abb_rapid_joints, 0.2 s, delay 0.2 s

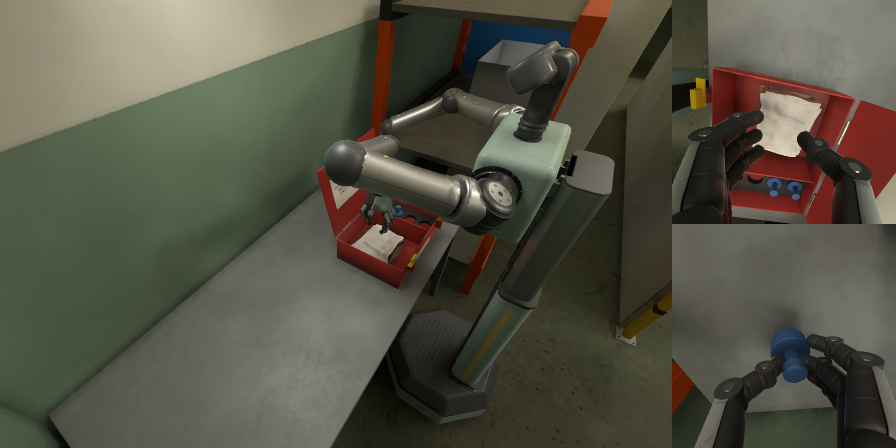R joints 88 35 -119 71 -51 1 40, 661 -306 61, 20 0 -98, 2 100 0, 13, tips 0 -6 143, 23 34 146, 0 24 146, -23 34 146. L joints 115 35 -115 132 -69 8 12, 395 146 235, 0 0 -100, 99 14 0, 39, tips 0 24 145, 23 -31 147, 0 -33 146, -23 -30 146. Torso joints 812. Base. Camera 33 907 1016, 42 -59 -69, -82 -57 -1
T_ROB_R: MoveAbsJ [88.0,35.2,-119.5,70.5,-51.0,0.7,39.6], vmax, fine, tool0;
T_ROB_R: g_MoveTo 13.0;
T_ROB_R: Set_thumb [0.0,-6.3,142.8];
T_ROB_R: Set_index [23.0,33.9,146.3];
T_ROB_R: Set_middle [0.0,24.5,145.8];
T_ROB_R: Set_ring [-23.0,33.6,146.5];
T_ROB_L: MoveAbsJ [115.1,35.0,-115.4,131.8,-68.8,7.9,11.9], vmax, fine, tool0;
T_ROB_L: g_MoveTo 39.2;
T_ROB_L: Set_thumb [0.0,24.3,144.6];
T_ROB_L: Set_index [23.0,-31.5,147.1];
T_ROB_L: Set_middle [0.0,-32.6,146.2];
T_ROB_L: Set_ring [-23.0,-29.7,146.4];
Set_torso [812.1];
Set_base [0.0,0.0,0.0];

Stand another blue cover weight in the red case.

T_ROB_R: MoveAbsJ [92.3,39.3,-118.0,78.2,-54.7,-1.0,41.0], vmax, fine, tool0;
T_ROB_R: g_MoveTo 0.0;
T_ROB_R: Set_thumb [0.0,2.2,138.7];
T_ROB_R: Set_index [23.0,34.2,146.3];
T_ROB_R: Set_middle [0.0,12.1,141.9];
T_ROB_R: Set_ring [-23.0,33.3,146.5];
T_ROB_L: MoveAbsJ [115.1,35.0,-115.4,131.9,-68.8,7.9,12.0], vmax, fine, tool0;
T_ROB_L: Set_thumb [0.0,23.7,144.6];
T_ROB_L: Set_index [23.0,-30.9,146.9];
T_ROB_L: Set_middle [0.0,-32.5,146.3];
T_ROB_L: Set_ring [-23.0,-30.4,146.3];
Set_base [0.0,0.2,0.0];
